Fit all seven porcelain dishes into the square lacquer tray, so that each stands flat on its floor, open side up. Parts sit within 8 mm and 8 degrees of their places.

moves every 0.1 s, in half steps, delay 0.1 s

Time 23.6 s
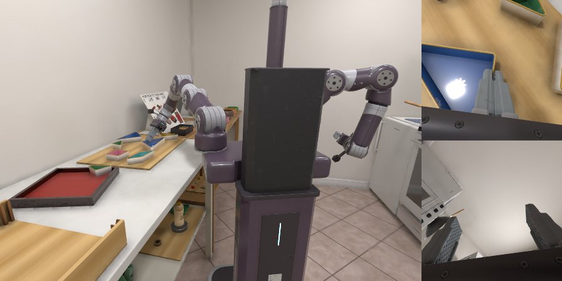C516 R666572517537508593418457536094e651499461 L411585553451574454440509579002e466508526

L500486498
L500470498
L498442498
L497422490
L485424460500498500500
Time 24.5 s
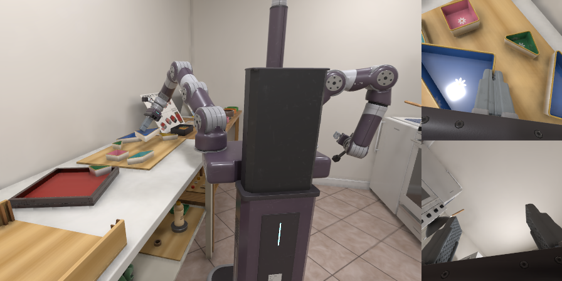C516 R666572517537508593418457536094e651499461 L406568540451574453438509578002e465492515

L466498389498492500500
L468498387498492500500
L470500387500494500500
L472502388500494500500
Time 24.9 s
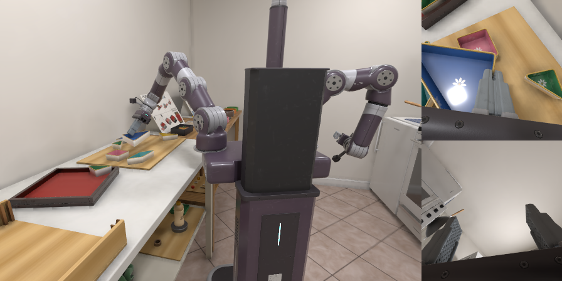C516 R666572517537508593418457536094e651499461 L398568517454574451435509575002e461484504

L474502386498492500500
L476502386
L478504386498494500500
L480506387500494500500
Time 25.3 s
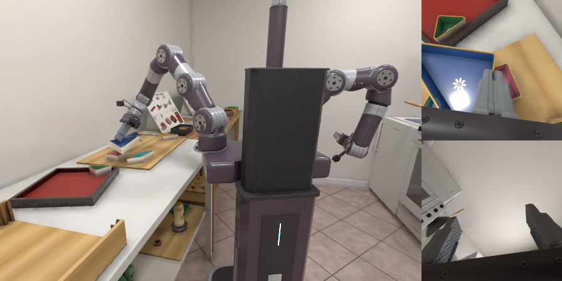C516 R666572517537508593418457536094e651499461 L392568494455574450432509573002e458479492

L482508387500492500500
L484508385498492498500
L486508385498494498500
L488508386498494500500
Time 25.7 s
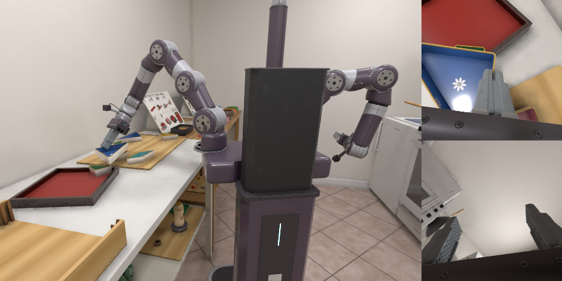C516 R666572517536508593418457536094e651499461 L388570470458574448429509570002e454476481

L492510388498494500500
L493510396498494500500
L495510409498494500500
L498506433
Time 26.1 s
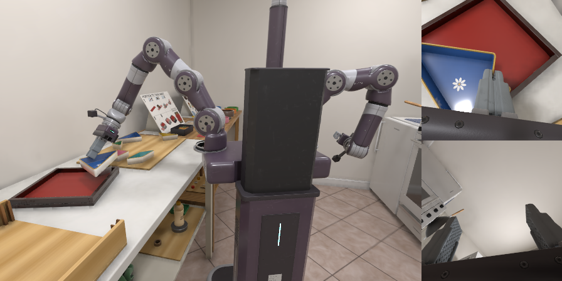C516 R666572517536508593418457536094e651499461 L385573447460574446427509567002e451476470

L499502458
L501500480500498500500
hold
hold
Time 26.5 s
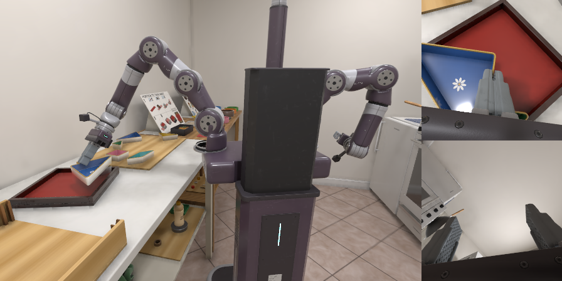C516 R666572517537508593418457536094e651499461 L385574437461574445425509566002e450477465

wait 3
L501498504
L501498504498500500500
hold
hold
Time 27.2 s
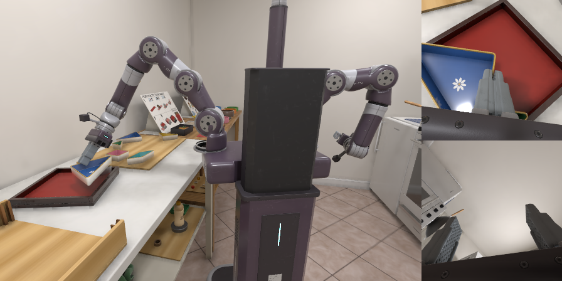C516 R666572517537508593418457536094e651499461 L385574437461574445425509566002e450477465

L502506500
L502514498
L502526498
L502534500
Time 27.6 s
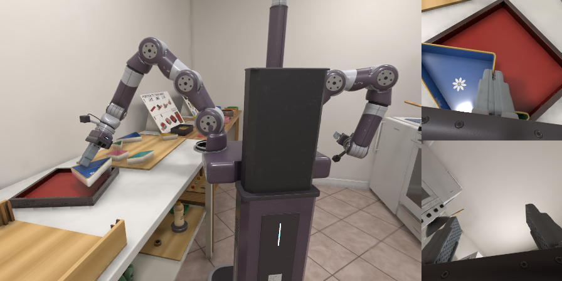C516 R666572517537508593418457536094e651499461 L385575437461574445425510566002e449478465

L502534502
L502530502
L502522502
L502514500
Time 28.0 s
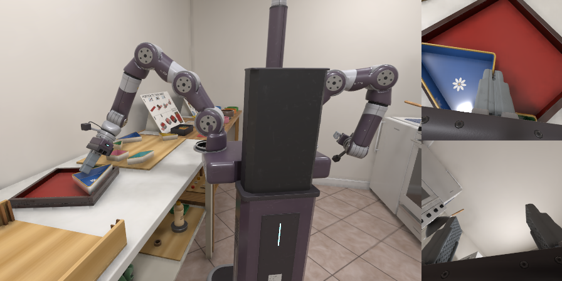C516 R666572517537508593418457536094e651499461 L385583437461574445425510566002e445482465

hold
hold
L500500500500500500511
hold
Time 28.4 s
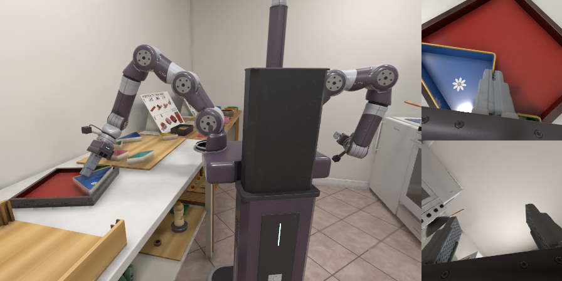C516 R666572517537508593418457536094e651499461 L385585437461574445425509566002e444483465

hold
hold
L502496502
L502486502
L500472504
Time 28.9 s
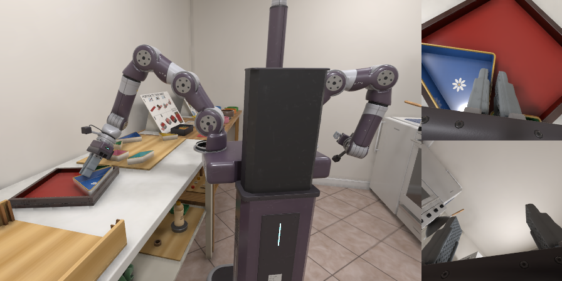C516 R666572517537508593418457536094e651499461 L385585437461574445425509566013e444483465

L492452513500506500500
L484442528500514500511
L473456551500524500500
L463478572498532502500
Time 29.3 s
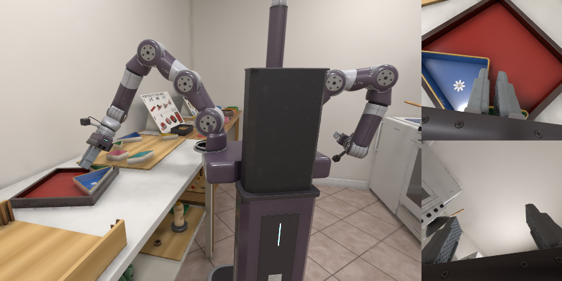C516 R666572517537508593418457536094e651499461 L383576440458574447428509569013e449478466

L459492586498538502500
L460496590500540502500
L466496593502540502500
L470496595500540502500
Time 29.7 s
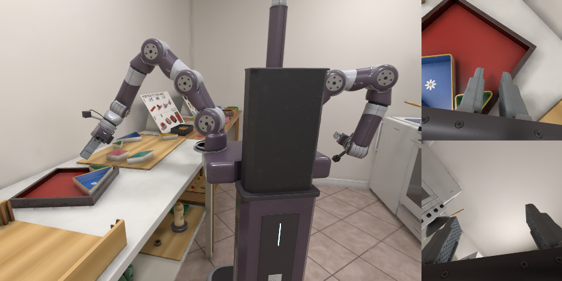C516 R666572517537508593418457536094e651499461 L375573458444573460451510586024e450478472

L474496597500540500500
L475496600500540500500
L481498602502542502500
L485498605502542502500
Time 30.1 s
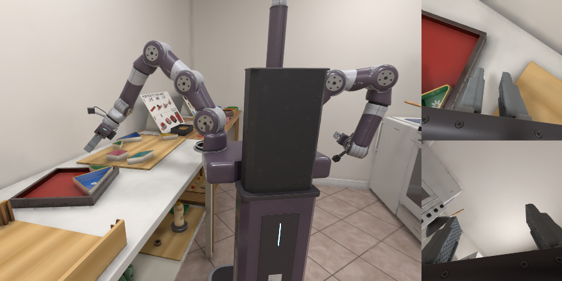C516 R666572517537508593418457536094e651499461 L370572476436573474473510596024e450479476

L491498606502540502500
L494498608502540502500
L498500609502540500500
L502500609502540500500
